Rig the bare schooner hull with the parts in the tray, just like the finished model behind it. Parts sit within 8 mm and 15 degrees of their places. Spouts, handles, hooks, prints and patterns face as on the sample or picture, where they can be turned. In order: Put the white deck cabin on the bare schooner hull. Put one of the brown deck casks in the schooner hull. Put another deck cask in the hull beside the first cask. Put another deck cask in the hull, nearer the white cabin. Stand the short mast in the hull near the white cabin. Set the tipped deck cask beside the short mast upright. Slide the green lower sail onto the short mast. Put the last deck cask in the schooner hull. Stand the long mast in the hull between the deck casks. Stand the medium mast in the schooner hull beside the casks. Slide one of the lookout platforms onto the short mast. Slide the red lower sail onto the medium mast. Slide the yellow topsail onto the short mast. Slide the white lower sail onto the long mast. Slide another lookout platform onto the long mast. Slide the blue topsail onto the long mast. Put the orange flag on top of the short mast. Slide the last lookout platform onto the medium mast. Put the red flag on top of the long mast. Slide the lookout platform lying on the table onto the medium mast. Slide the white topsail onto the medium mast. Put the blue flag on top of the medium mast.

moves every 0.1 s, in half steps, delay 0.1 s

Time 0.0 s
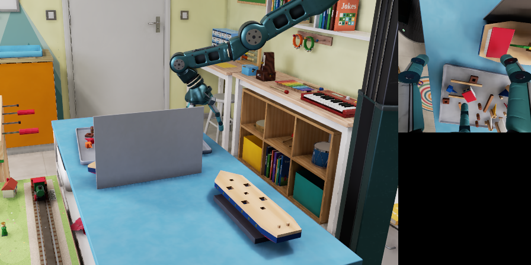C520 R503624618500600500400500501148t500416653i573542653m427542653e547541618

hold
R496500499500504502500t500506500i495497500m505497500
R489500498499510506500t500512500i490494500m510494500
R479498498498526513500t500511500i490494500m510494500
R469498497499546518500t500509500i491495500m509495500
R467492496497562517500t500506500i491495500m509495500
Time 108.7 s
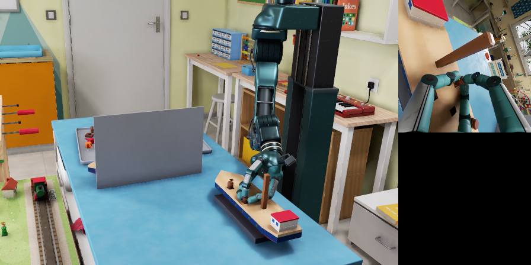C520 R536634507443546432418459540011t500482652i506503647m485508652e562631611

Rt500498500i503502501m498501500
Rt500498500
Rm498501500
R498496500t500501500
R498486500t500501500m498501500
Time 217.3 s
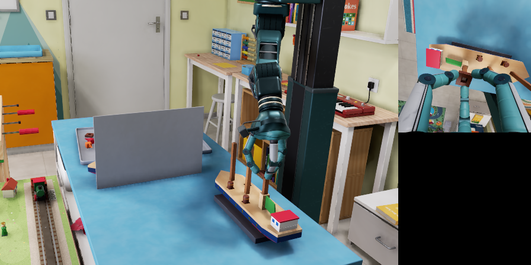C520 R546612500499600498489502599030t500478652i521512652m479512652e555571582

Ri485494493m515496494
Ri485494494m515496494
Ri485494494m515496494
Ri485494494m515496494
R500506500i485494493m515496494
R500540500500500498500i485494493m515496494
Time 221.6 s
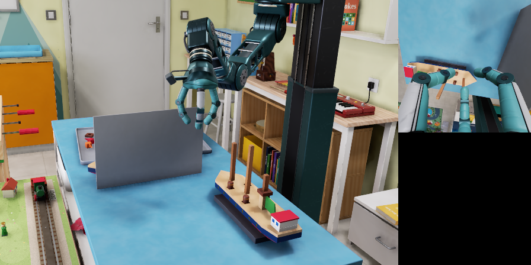C520 R500588527497600496494504600043t500470652i526515652m474515652e527570592

R410476565
R413482569498502500500
R415486570500502502500
R418492576500504502500
R421496579
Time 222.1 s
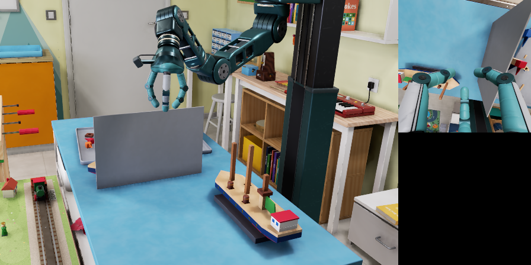C520 R477582543496600494495505600043t500470652i526515652m474515652e513568601

R424502583498502502500
R428508586498502502500
R433514589
R437518591500502502500
R443524592500504502500
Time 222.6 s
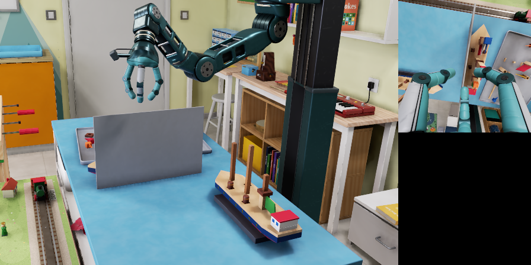C520 R458583565494600494497506600043t500470652i526515652m474515652e502569615

R446530593
R450532594498502502500
R454536596
R458540595498502502500
R461544597500504500500
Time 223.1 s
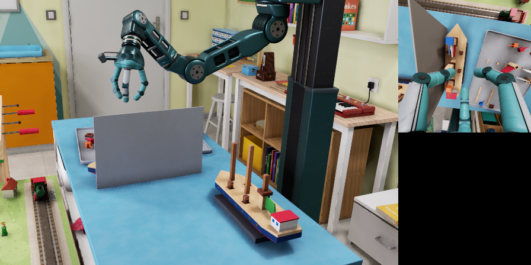C520 R444590589492599493499507600043t500470652i526515652m474515652e496575631

R464546596
R464548596500502502500
R466550594498502502500
R466550594
R466552592500502502500
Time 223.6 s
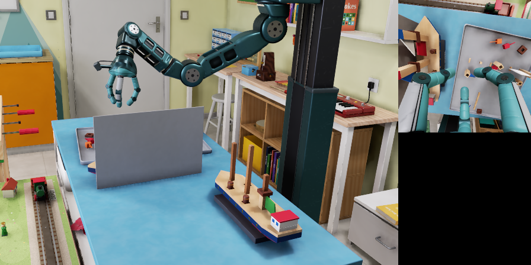C520 R434602614491599492501508600043t500470652i526515652m474515652e495581646

R465556590500504502500
R465560590
R467562585498502502500
R471568576498502502500
R477570563500502502500
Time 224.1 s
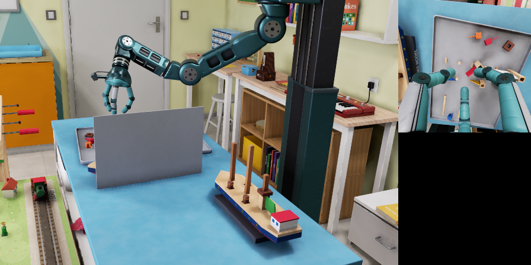C520 R426617637490599491503509600043t500470652i526515652m474515652e494583660

R485562541500502502500
R491550520
R497532507
hold
hold
